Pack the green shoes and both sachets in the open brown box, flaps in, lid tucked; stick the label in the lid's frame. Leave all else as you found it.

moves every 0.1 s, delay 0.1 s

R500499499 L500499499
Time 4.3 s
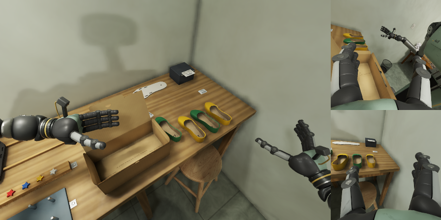C548 R603616323479508597594474523126t500425645i523574647m500574647r477574647e591621184 L459595315600508502505462407126t500576645i523426647m500426647r477426647e372602239 E505547

R500498499 L500498499
R500494499e500495500 L500494499e500495500
R500489499e500489500 L500489499e500489500
R500484499e500483500 L500484498e500483500
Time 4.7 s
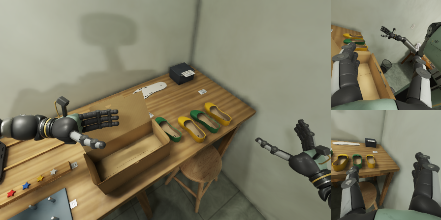C548 R602616323479508597594473523126t500425645i523574647m500574647r477574647e591621184 L459595315600508502505462408126t500576645i523426647m500426647r477426647e372602239 E505547

R500480499e500480500 L501479498e500480500
R501475499e501478500 L501475499e500479501
R501473499e502479500 L500473499e500479501
R500476499e501480500 L500476499e500480501
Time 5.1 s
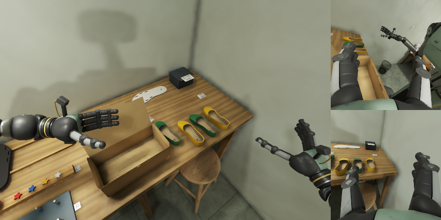C548 R603615323479508597594473523126t500425645i523574647m500574647r477574647e592621184 L459593315600508502505462408126t500576645i523426647m500426647r477426647e372602239 E505547

R500479499e500480500 L500479499e500480500
R500479499e499480500 L500479499e500480500
R500480498e499480500 L500480498e500480500
R500480498e500480500 L501479498e500480500
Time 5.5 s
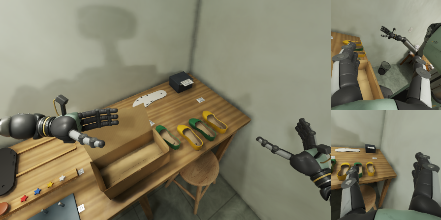C548 R602614323479508597594473523126t500425645i523574647m500574647r477574647e592621184 L459593315600508502505462408126t500576645i523426647m500426647r477426647e372602240 E505547

R501480499e500480500 L501480499e500480500
R501479499e500479500 L500479499e500479500
R500478499e500479500 L500478499e500479500
R500479499e500479500 L500479498e500479500
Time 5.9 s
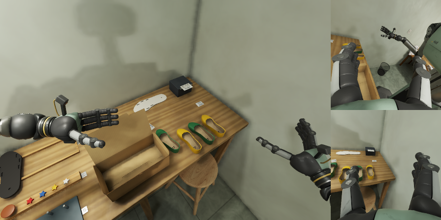C548 R603614323479508597594473523126t500425645i523574647m500574647r477574647e592621184 L459593315600508502505462408126t500576645i523426647m500426647r477426647e372602240 E505547

R500479499e500479500 L500480498e500479500
R500479499e499479500 L500479499e500479500
R500478498e500479500 L501478499e500479500
R500479498e500479500 L501478499e500479500
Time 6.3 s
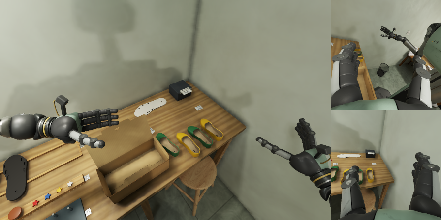C548 R602614323479508597594473523126t500425645i523574647m500574647r477574647e592621184 L459593315600508502505462408126t500576645i523426647m500426647r477426647e372602240 E505547

R500479499e500479500 L500479498e500479500
R501478499e500479500 L500478498e500479500
R501478499e500479500 L500478499e500479500
R500479498e499479500 L500479499e500479500
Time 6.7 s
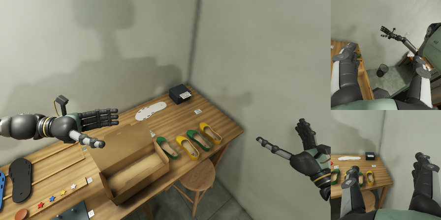C548 R603614323479508597594473523126t500425645i523574647m500574647r477574647e592621184 L459593315600508502505462408126t500576645i523426647m500426647r477426647e372602239 E505547

R500483499e498480500 L500483499e500479499
R500488499e498483500 L500488498e500483499
R500493499e499491500 L500493498e500491499
hold
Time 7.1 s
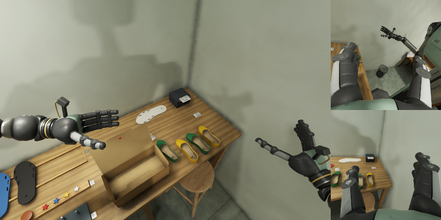C547 R603616323479508597594474523126t500425645i523574647m500574647r477574647e591621184 L459595315600508502505462408126t500576645i523426647m500426647r477426647e372602239 E505547

hold
hold
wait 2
B499498506
B497495518
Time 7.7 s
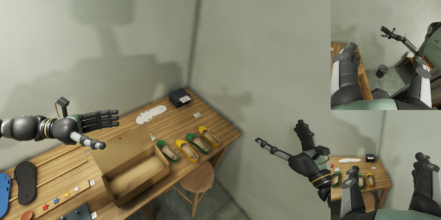C548 R603616323479508597594474523126t500425645i523574647m500574647r477574647e591621184 L459595315600508502505462408126t500576645i523426647m500426647r477426647e372602238 E505547

B496492531
B494489542
B493486552
B492483561
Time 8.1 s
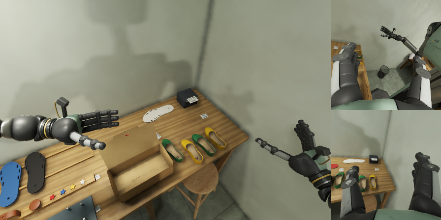C548 R603616323479508597594473523126t500425645i523574647m500574647r477574647e593621185 L459595315600508502505462408126t500576645i523426647m500426647r477426647e373602235 E505547

B491482567
B490480573
B490479577
L501499499 B491479576
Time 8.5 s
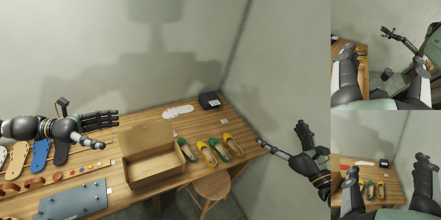C548 R603616323479508597594473523126t500425645i523574647m500574647r477574647e593621186 L459595315600508502505462408126t500576645i523426647m500426647r477426647e373602235 E505547

B491480576
R501500499 B491481571
B491482566
B492484559
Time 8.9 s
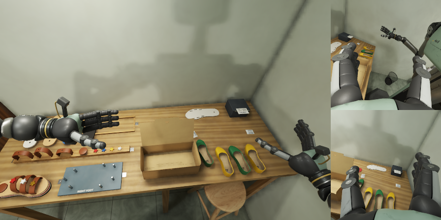C548 R603616323479508597594473523126t500425645i523574647m500574647r477574647e593621186 L459595315600508502505462408126t500576645i523426647m500426647r477426647e372602235 E505547

B493487549
B495490538
B496493527
B498496514
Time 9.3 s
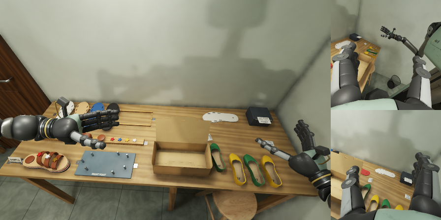C547 R602616323479508597594474523126t500425645i523574647m500574647r477574647e591621185 L459595315600508502505462407126t500576645i523426647m500426647r477426647e372602239 E505547

hold
hold
hold
hold
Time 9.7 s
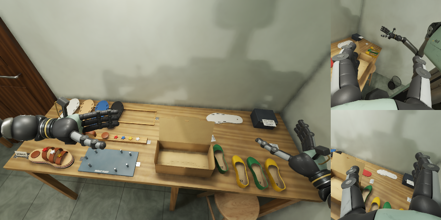C548 R603616323479508597594474523126t500425645i523574647m500574647r477574647e591621184 L459595315600508502505462408126t500576645i523426647m500426647r477426647e372602239 E505547

hold
hold
E492505
E471517
E448530
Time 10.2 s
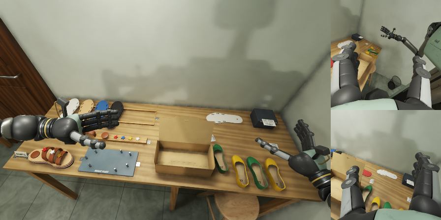C548 R601616325477508597593474524126t500425645i523574647m500574647r477574647e592621186 L457595314600508503506462408126t500576645i523426647m500426647r477426647e372602237 E504548

E439535
E453527
hold
hold
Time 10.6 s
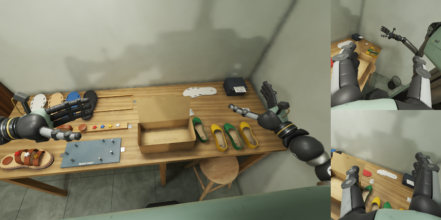C555 R577613346456508589586474544126t500425645i523574647m500574647r477574647e598618209 L439592305596508525526462411126t500576645i523426647m500426647r477426647e373599210 E491555

hold
hold
hold
hold
R500502499499501500500t500501500i500499500m500499500r500499500 L498504501500497502500t500499500i500501500m500501500r500501500
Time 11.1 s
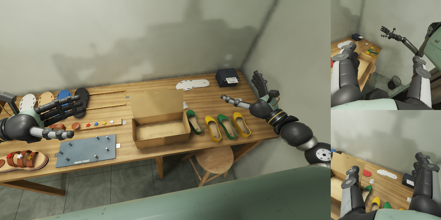C556 R574613348454508589585473546126t500425645i523574647m500574647r477574647e599618211 L437592303596508527528462412126t500576645i523426647m500426647r477426647e373599208 E490556

R500506500498501500500t500504500i500496500m500496500r500496500 L495509504499494504500t500495500i500505500m500505500r500505500
R500509501497502501500t500508500i500492500m500492500r500492500 L492515507498490506500t500492500i500508500m500508500r500508500
R500511502496503501500t500510500i500490500m500490500r500490500 L490520510498487508500t500490500i500510500m500510500r500510500
R499514502494503501500t500510500i500490500m500490500r500490500 L489523512497486509500t500490500i500510500m500510500r500510500
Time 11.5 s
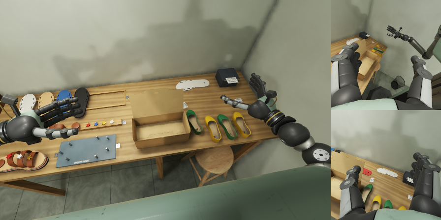C556 R574616349457511589586476545116t500432646i523566647m500566647r477566647e597619211 L433598307590517540544463418117t500568645i523434647m500434647r477434647e375600204 E490556

R498516502493503501500t500509499i500490499m500490499r500490499 L488523513496485510500t500491500i500511500m500511500r500511500
R498519503492504500500t500507499i500489499m500489499r500489499 L487523513496484510500t500493500i500511500m500511500r500511500
R498521503492504500500t500506500i500489500m500489500r500489500 L488524513496484510500t500494500i500511500m500511500r500511500
R497521503492504501500t500506500i500489500m500489500r500489500 L488524513496484509500t500494500i500511500m500511500r500511500
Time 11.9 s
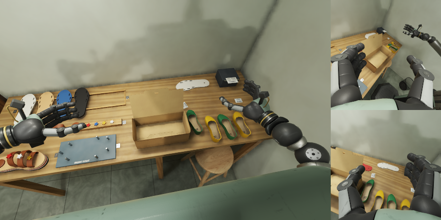C556 R573625351461521590589482542095t500441645i523553646m500553646r477553646e596620213 L427609314575531558566467433095t500559646i523447647m500447647r477447647e378602199 E490556

R497521503492504501500t500507500i500489500m500489500r500489500 L488524513495484509500t500493500i500511500m500511500r500511500
R497521502491503500500t500508500i500488500m500488500r500488500 L488524513495484509500t500492499i500511500m500511500r500511500
R497521502491503500500t500509500i500488500m500488500r500488500 L489524514495485509500t500491499i500512500m500512500r500512500
R496521502491503500500t500510500i500488500m500488500r500488500 L489524514494485509500t500490500i500512500m500512500r500512500
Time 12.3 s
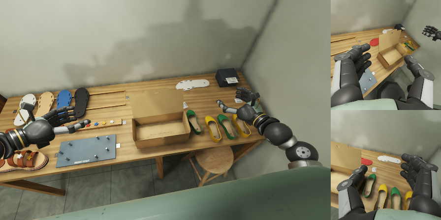C556 R571635352466532588591488540074t500448645i523540647m500540647r477540647e594622215 L421620321555544571583472452074t500552645i523460647m500460647r477460647e381605198 E490556

R496521502491504500500t500510500i500488500m500488500r500488500 L488523514493484509500t500490500i500512500m500512500r500512500
R495521501491503500500t500510500i500488500m500488500r500488500 L488524514493484509500t500490500i500512500m500512500r500512500
R495521501491503500500t500510500i500488500m500488500r500488500 L488524514494485509500t500490500i500512500m500512500r500512500
R495521501491503500500t500510500i500488500m500488500r500488500 L488524514493485509500t500490500i500512500m500512500r500512500
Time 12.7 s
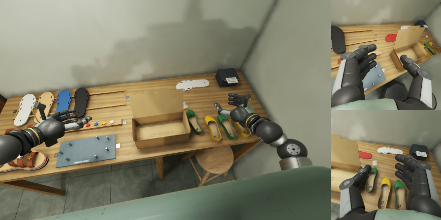C556 R569644353470544585593493537050t500458645i523526647m500526647r477526647e593623218 L415631328531557576595480476050t500541645i523473647m500473647r477473647e383608201 E490556

R494521500491502499500t500511500i500495500m500495500r500495500 L488524514493485509500t500489500i500506500m500506500r500506500
R494521500491502499500t500512500i500495500m500495500r500495500 L488524514492485508500t500488500i500505500m500505500r500505500
R494522499491502499500t500513500i500497500m500497500r500497500 L488524515492485508500t500488500
R494521499491502499500t500513499 L488522514493486508500t500487500
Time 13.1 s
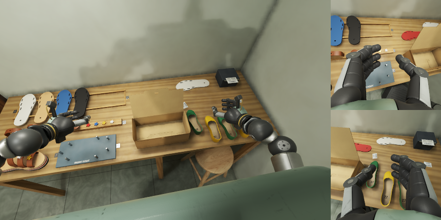C556 R567654353473555579594497534031t500471646i523519647m500519647r477519647e592625222 L409642334507568573600491499031t500529645i523481647m500481647r477481647e386613210 E490556

R494520499491502499500t500503499i500498500m500498500r500498500 L490520512493487507500t500496499i500503499m500503499r500503499e516516522
R494520499491502499500t500509496i500494498m500494498r500494498 L492515509494490506500t500491497i500506498m500506498r500506498e518516518
R493520499491502498500t500503500i500499500m500499500r500499500 L495510506496493504500t500498500i500500499m500500499r500500499e516513513
R493520498491501498500t500504500i500501500m500501500r500501500 L498505502t500497499i500501500m500501500r500501500e509507506
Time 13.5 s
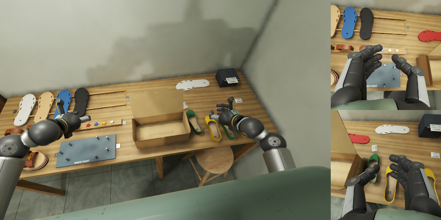C556 R564664353477566571595500531018t500479643i523515646m500515646r477515646e590627226 L405649339490574566599499515018t500521644i523485646m500485646r477485646e393619217 E490556

R493519498491501498500 Lt500493498i500502499m500502499r500502499
R493519498491501498500t500504499i500498500m500498500r500498500 Lt500499501i500498501m500498501r500498501
R492518498491501498500t500500501i500501500m500501500r500501500 Lt500498500i500500501m500500501r500500501
R492518498491501497500t500501500i500499500m500499500r500499500 Lt500502501i500497501m500497501r500497501
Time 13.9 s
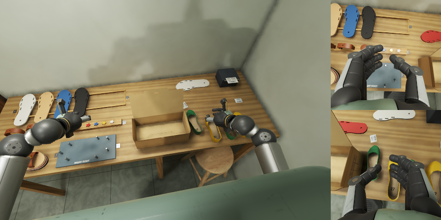C556 R560673353479576562595501530017t500481644i523516646m500516646r477516646e588628232 L405649339490574566599500516017t500518644i523484646m500484646r477484646e393620218 E490556

R493517498491501497500t500500501i500502500m500502500r500502500
R493516498492500497500 Lt500501501
R495514497494500498500
R496510497495500498500
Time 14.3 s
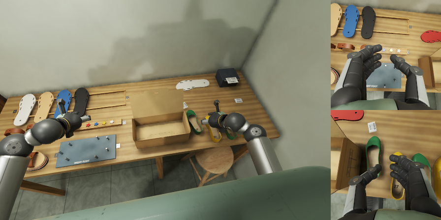C556 R557680352483583553596501529019t500481645i523517646m500517646r477517646e586630237 L405650339490574566599500516020t500520645i523482647m500482647r477482647e393620217 E490556

R497508498495500498500
R497506499496500499500
R498505498498500499500
hold
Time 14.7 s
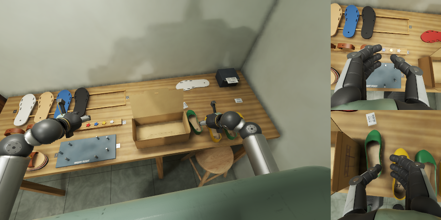C556 R556683351485586548596500529019t500481645i523518646m500518646r477518646e585630240 L405649339490574566599500516020t500520645i523482647m500482647r477482647e393620217 E490556

R500500499
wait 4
R501499499
R501499498 L501498498
hold
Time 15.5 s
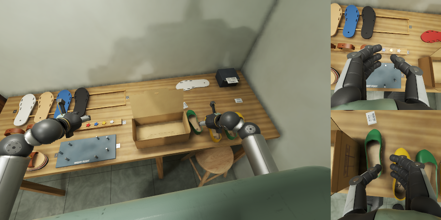C556 R556683351485586548596500529019t500481645i523518646m500518646r477518646e585630240 L405649339490574566599500516020t500520645i523482647m500482647r477482647e393620217 E490556

R500499499
hold
hold
R497501499496500499500
R494503500493500498500e491503519
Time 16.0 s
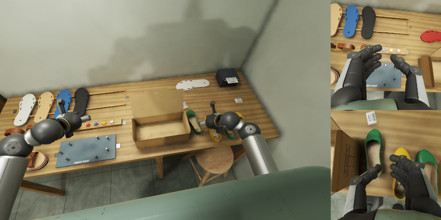C556 R556684351485587548596500529019t500481645i523518646m500518646r477518646e584631241 L405649339490574566599500516020t500520645i523482647m500482647r477482647e393620217 E490556

R491505501490500497500e485504527
R490507501488499496500e477504531
R491509502488499496500e476502529
R493512501490499497500e482500525
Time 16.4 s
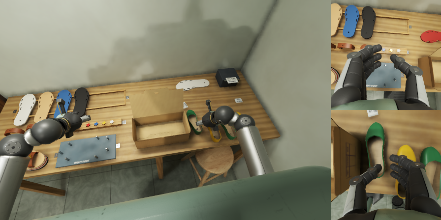C556 R552686351489594534595500530019t500481645i523518646m500518646r477518646e576632252 L405649339490574566599500516020t500520645i523482647m500482647r477482647e393619217 E490556

R496515500492500498500
R499517500494500498500
R500517501495500498500
R501514502496500499500
